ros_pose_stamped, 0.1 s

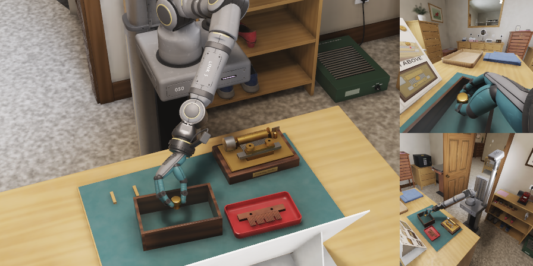R 636 -200 90, 70 3 -72, 4 -100 0, 16, tips 13 23 104, 20 53 105, 5 49 105. Base. Camera 1693 -472 1221, -73 23 -65, 33 94 -3
pose: {position: {x: 0.6360, y: -0.2001, z: 0.0896}, orientation: {x: -0.926, y: -0.021, z: -0.376, w: 0.008}}
gripper: {position: 0.0155}
thumb: {thumb_x: 0.0127, thumb_y: 0.0227, thumb_z: 0.1043}
index: {index_x: 0.0197, index_y: 0.0529, index_z: 0.1052}
middle: {middle_x: 0.0054, middle_y: 0.0488, middle_z: 0.1055}
base: {forward: 0.0000, left: 0.0000, turn_left: 0.000}

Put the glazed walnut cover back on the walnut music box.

pose: {position: {x: 0.6351, y: -0.1985, z: 0.1083}, orientation: {x: -0.926, y: -0.021, z: -0.376, w: 0.008}}
gripper: {position: 0.0010}
thumb: {thumb_x: 0.0132, thumb_y: 0.0308, thumb_z: 0.1023}
index: {index_x: 0.0193, index_y: 0.0481, index_z: 0.1037}
middle: {middle_x: 0.0052, middle_y: 0.0438, middle_z: 0.1033}
